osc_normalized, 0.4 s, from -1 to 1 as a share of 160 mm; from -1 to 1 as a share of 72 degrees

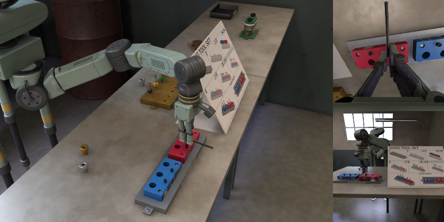R 834 24 92, 0 0 -100, -16 -99 0, 4. Base. Camera 1118 -765 767, -34 75 -56, 91 41 -1

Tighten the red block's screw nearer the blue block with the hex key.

[-0.011, -0.014, -0.007, -0.003, -0.003, -0.699, 1.00, 0.000, 0.000, 0.000]
